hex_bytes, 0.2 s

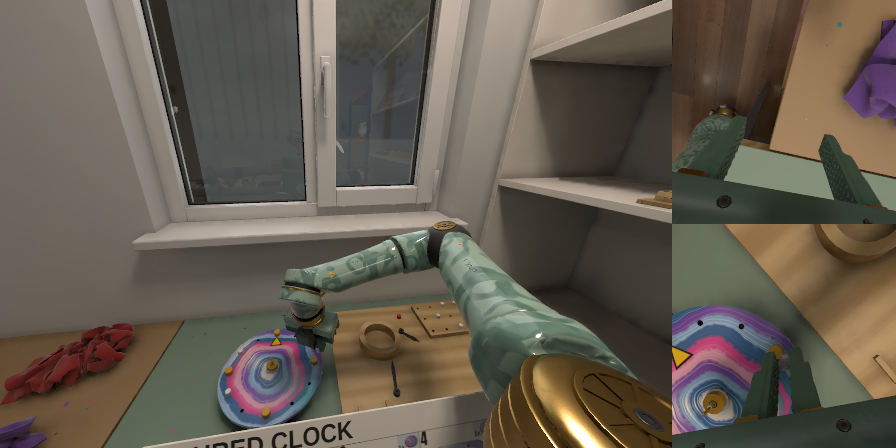R -44 466 410, 10 97 24, 94 -1 -34, 12. L -566 392 -1, 0 100 -1, -17 1 99, 70. Base. Camera 574, 0 35 94, 100 0 0

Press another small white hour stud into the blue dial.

5F3687777800800800F058008008008008008005CD800800800
